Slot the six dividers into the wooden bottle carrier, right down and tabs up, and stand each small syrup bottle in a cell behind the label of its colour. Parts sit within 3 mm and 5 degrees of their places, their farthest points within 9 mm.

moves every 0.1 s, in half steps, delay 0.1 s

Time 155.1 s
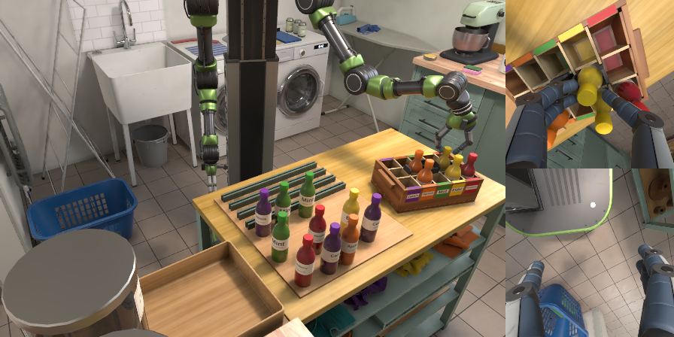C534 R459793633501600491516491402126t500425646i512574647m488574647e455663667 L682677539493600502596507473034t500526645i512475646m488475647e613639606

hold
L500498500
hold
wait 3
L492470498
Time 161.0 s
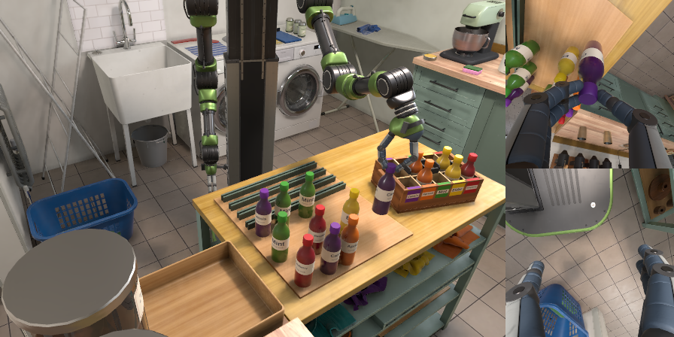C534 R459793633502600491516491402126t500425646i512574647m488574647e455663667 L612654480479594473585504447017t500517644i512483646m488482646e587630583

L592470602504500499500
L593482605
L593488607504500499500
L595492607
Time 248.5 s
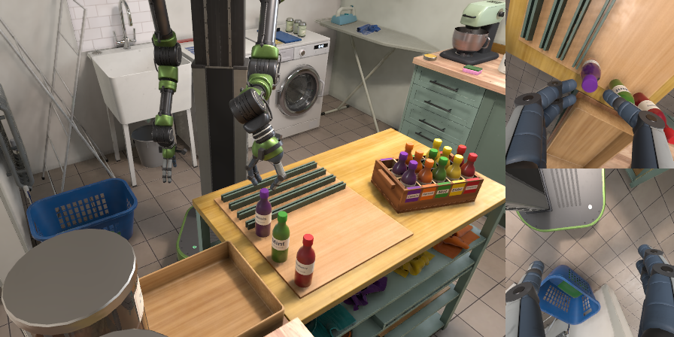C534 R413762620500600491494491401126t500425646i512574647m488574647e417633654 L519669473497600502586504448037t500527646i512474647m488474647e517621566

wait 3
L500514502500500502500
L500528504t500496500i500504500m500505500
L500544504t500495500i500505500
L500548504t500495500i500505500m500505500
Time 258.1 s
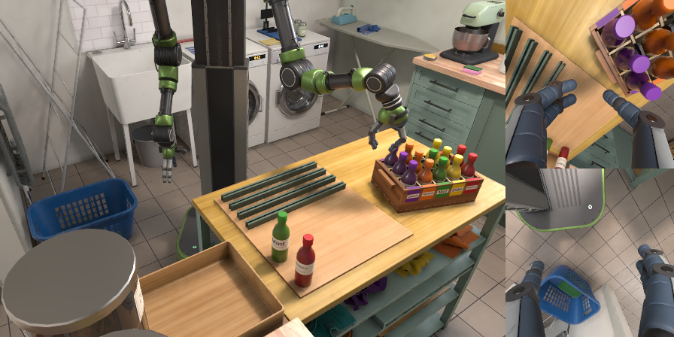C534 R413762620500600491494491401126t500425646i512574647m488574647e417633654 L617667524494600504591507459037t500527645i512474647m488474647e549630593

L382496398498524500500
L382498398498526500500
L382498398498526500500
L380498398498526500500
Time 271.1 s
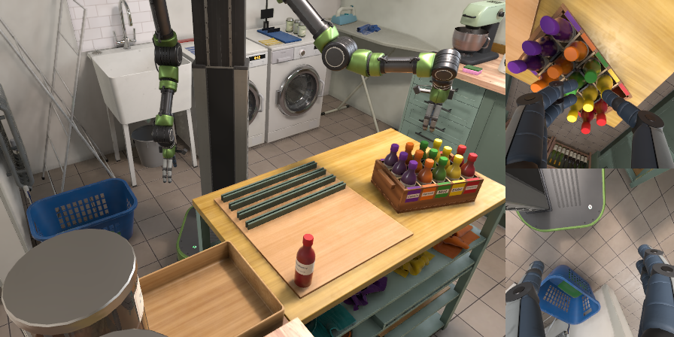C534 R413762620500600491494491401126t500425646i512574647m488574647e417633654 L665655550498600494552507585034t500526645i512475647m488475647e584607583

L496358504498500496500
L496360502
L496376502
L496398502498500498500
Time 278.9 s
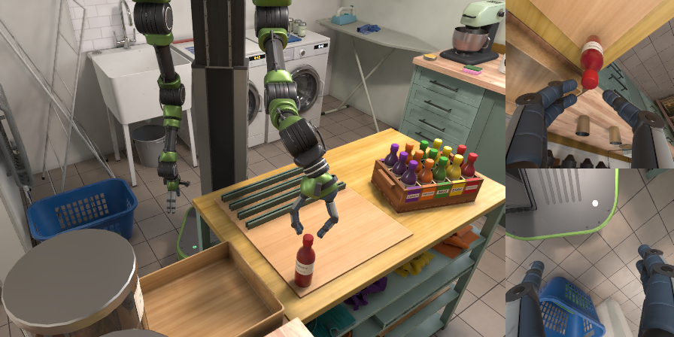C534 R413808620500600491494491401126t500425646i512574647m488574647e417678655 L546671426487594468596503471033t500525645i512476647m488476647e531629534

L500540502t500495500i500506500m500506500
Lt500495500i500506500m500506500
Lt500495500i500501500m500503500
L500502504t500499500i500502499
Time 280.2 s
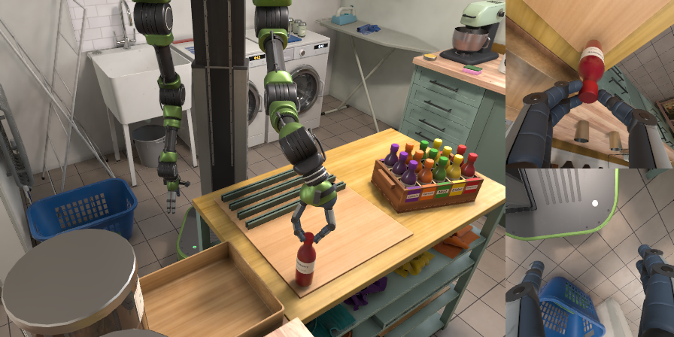C534 R413808620500600491494491401126t500425646i512574647m488574647e417679655 L547674425487594469596504471017t500517644i512482647m488484647e531630534

L500334510
L506330516
L520334526500498500500
L536346538500496500500
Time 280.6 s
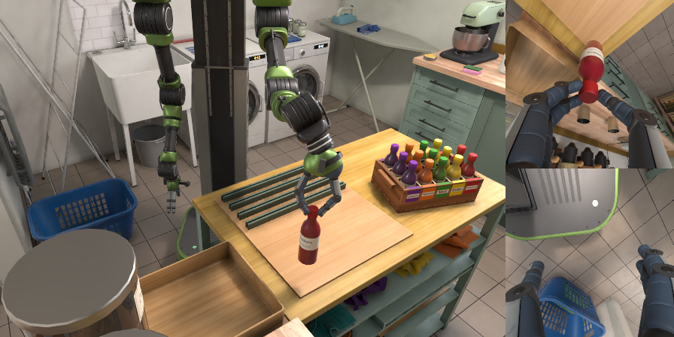C534 R413808620500600491494491401126t500425646i512574647m488574647e417678655 L547650426487594468596503471017t500517644i512482647m488484647e531624532

L556366556500494502500
L574386572500492502500
L592416588502490500500
L602440600502490500500
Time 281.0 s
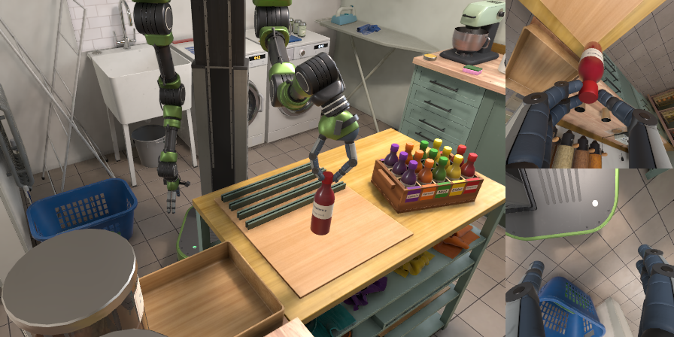C534 R413808620500600491494491401126t500425646i512574647m488574647e417678655 L556631434488594468597504474017t500517644i512482647m488484647e535620531

L610462606502490500500
L612478608500488500500
L614488608502488500500
L612492608502488500500
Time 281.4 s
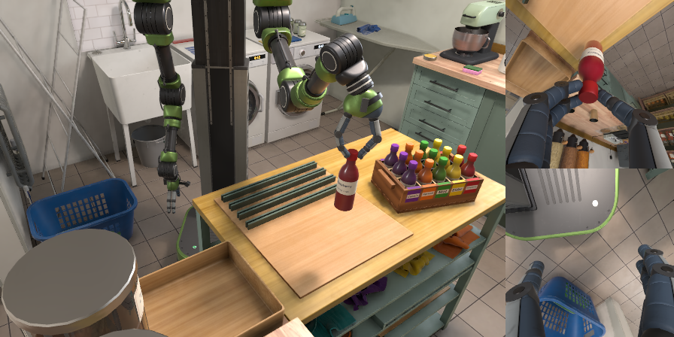C534 R413808620500600491494491401126t500425646i512574647m488574647e417678655 L573626449490594468598504480017t500517644i512482647m488484647e544626535

L612492608502488500500
L612492608500488500500
L612492610500488500500
L612490610500488500500
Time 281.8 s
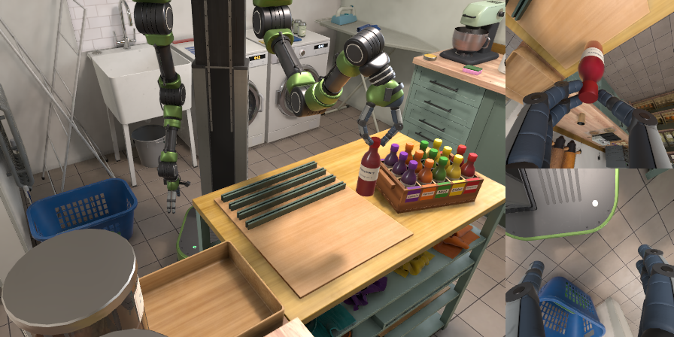C534 R413808620500600491494491401126t500425646i512574647m488574647e417678655 L591626465492594468599504487017t500517644i512482647m488484647e554633541

L612492610502488500500
L612490608502488500500
L612492608502488500500
L612492608502488500500
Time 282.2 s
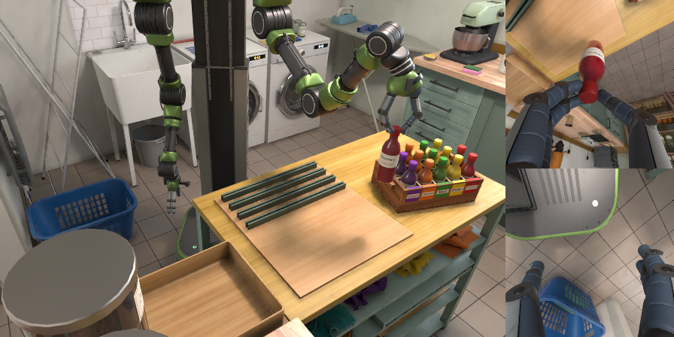C534 R413808620500600491494491401126t500425646i512574647m488574647e417678655 L609626482493594468600504493017t500517644i512482647m488484647e565637549

L612490608500488500500
L612490608500488500500
L612490608500488500500
L612490608502488500500
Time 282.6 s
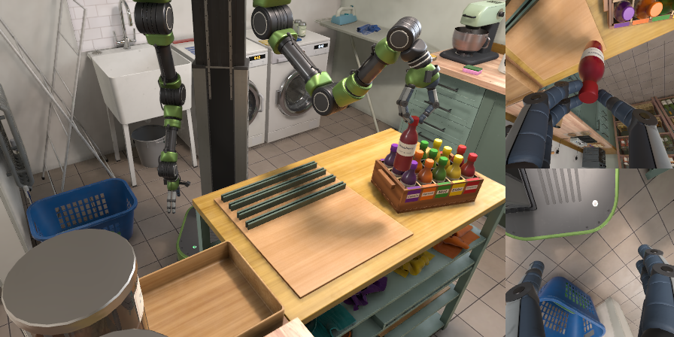C534 R413808620500600491494491401126t500425646i512574647m488574647e417678654 L627626498495594468600505499017t500517644i512482647m488484647e575638557

L612490608502488500500
L612490608502488500500
L612490608500488500500
L612490610500488500500
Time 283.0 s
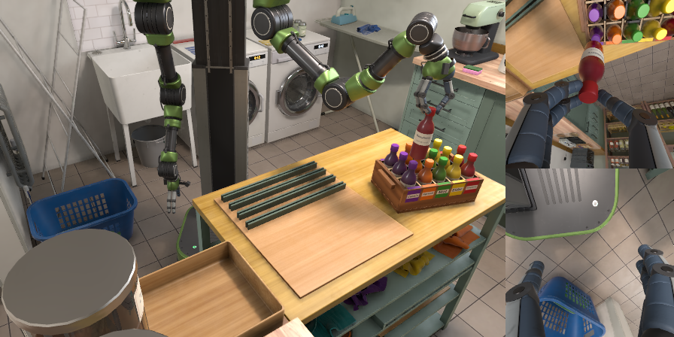C534 R413808620500600491494491401126t500425646i512574647m488574647e417679654 L646626514497595468600505506017t500517644i512482647m488484647e585637566

L612490610500488500500
L612490610500486498500
L610490608500488498500
L610490608500488498500
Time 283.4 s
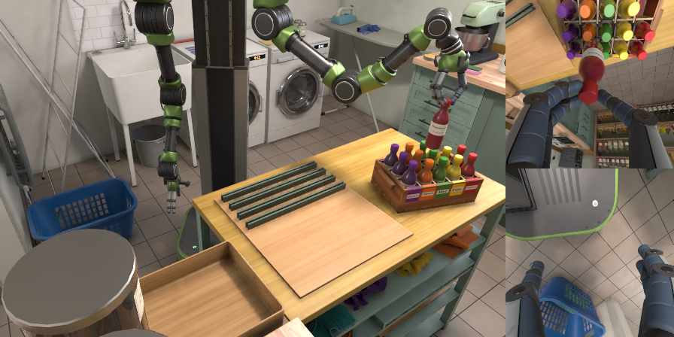C534 R413808620500600491494491401126t500425646i512574647m488574647e417679654 L664626530499595468599505512017t500517644i512482647m488484647e594634575

L610490608500488500500
L610494608500488500500
L604516602500488500500
L594542592500488500500
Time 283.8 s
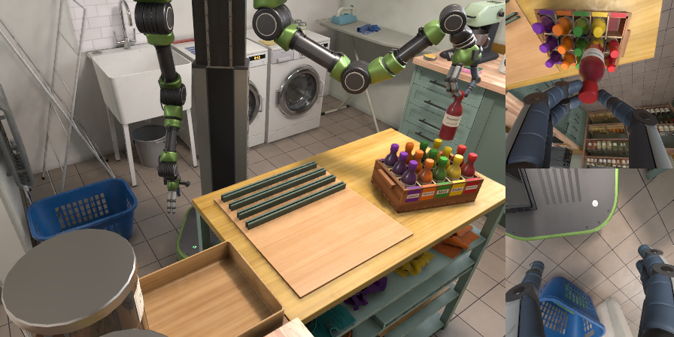C534 R413808620500600491494491401126t500425646i512574647m488574647e417679654 L682626546500595469598506518017t500517644i512482647m488484647e603629585

L566580568
L540608544
L516616522500498498500
L502606508
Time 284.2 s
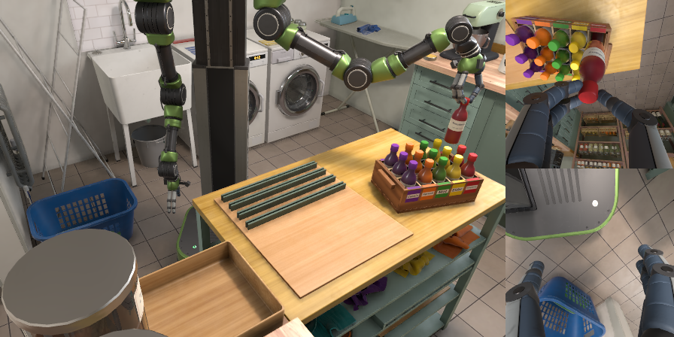C534 R413808620499600491494491401126t500425646i512574647m488574647e417679654 L693639556501595469597506523017t500517644i512482647m488484647e605629592

L496568504
hold
L496506504
hold
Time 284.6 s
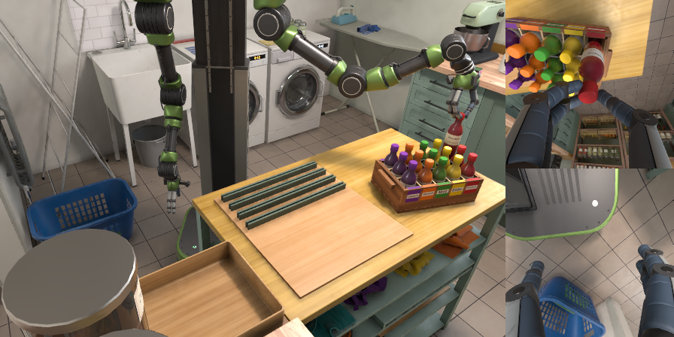C534 R413808620499600491494491401126t500425646i512574647m488574647e417679654 L693651557502595469597506523017t500517644i512482647m488484647e602636594

hold
hold
hold
hold
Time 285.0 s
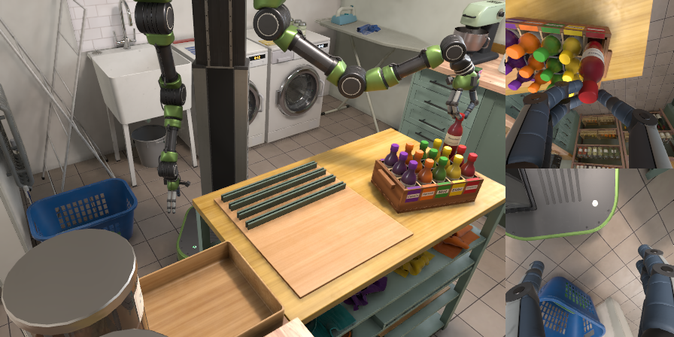C534 R413808620499600491494491401126t500425646i512574647m488574647e417679654 L693652557502595469597505523017t500517644i512482647m488484647e602637594

L494488504
hold
Lt500479491i500521491
hold
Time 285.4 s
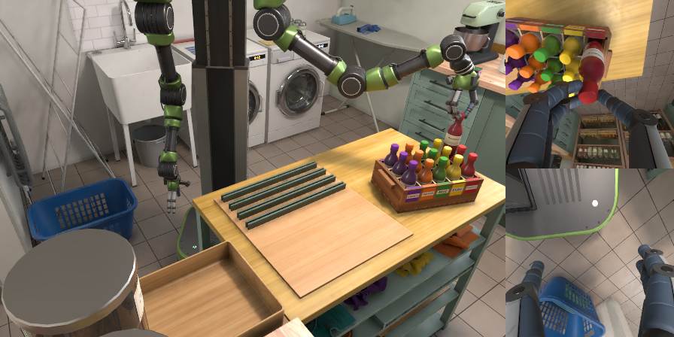C534 R413808620499600491494491401126t500425646i512574647m488574647e417679654 L693651557502595469597506523017t500517644i512482647m488484647e602637594

hold
L496496502502500500500
L496506502
L496522502
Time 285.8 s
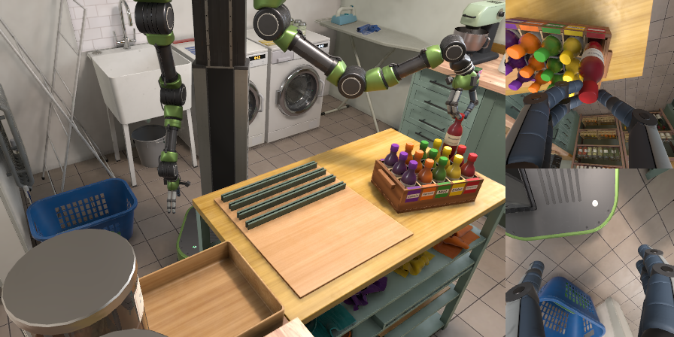C534 R413808620499600491494491401126t500425646i512574647m488574647e417679654 L693652557502595469597505523017t500517645i512482647m488484647e601637594

L496538502502500500500
L496564502
L496584504
L494594504
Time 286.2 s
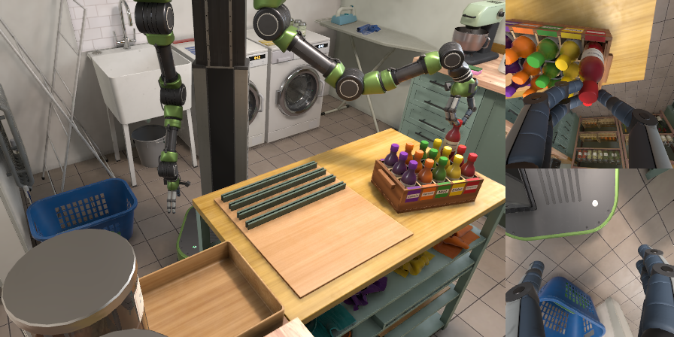C534 R413808620500600491494491401126t500425646i512574647m488574647e417679654 L693659556502595470597505523017t500517645i512482647m488484647e600639594

L496588504
L496568504
L496550502t500484493i500516494m500515494
L496526502t500494498i500506498m500505498
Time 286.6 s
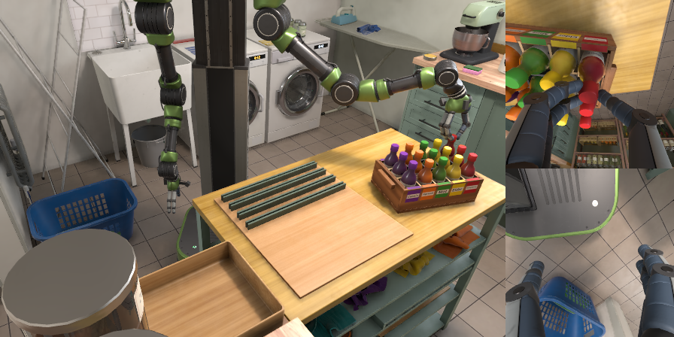C534 R413808620499600491494491401126t500425646i512574647m488574647e417679654 L693674557502596471597505523017t500517645i512482647m488484647e596645595

Lt500501500i500499500m500499500
L496500504t500502500i500498500m500498500
Lt500503500i500497500m500497500
Lt500503500i500496500m500496500
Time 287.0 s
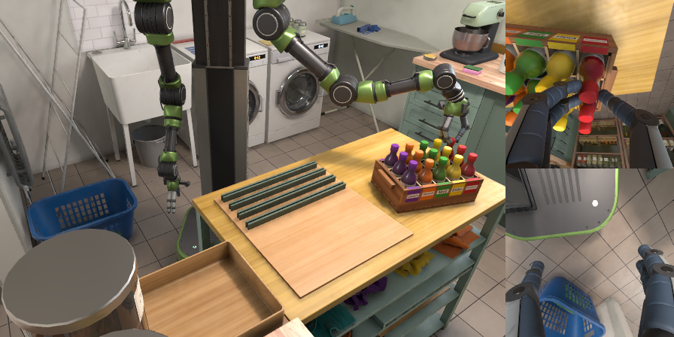C534 R413808620500600491494491401126t500425646i512574647m488574647e417679654 L693676556502595470597505523022t500520645i512480647m488482647e596646596

Lt500506500i500495499m500493499
Lt500504501i500497500m500495500
Li500498500m500497500
hold
